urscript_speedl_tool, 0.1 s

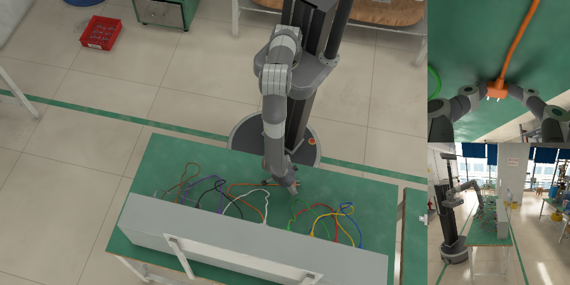R 270 1667 719, 35 93 10, -27 0 96, 30, tips 0 -29 175, 30 120 161, 0 24 177, -30 119 162. Base. Camera 2471, -4 87 49, 100 5 0

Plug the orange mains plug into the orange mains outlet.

speedl(in_tool([0.036, -0.006, -0.031, 0.00, 0.00, 0.00]), a=5)
rq_move(230)
set_thumb([0.000, 0.000, 0.000])
set_index([0.000, -0.038, 0.024])
set_middle([0.000, -0.011, -0.001])
set_ring([0.000, -0.033, 0.026])
set_base([0.000, 0.000, 0.00])
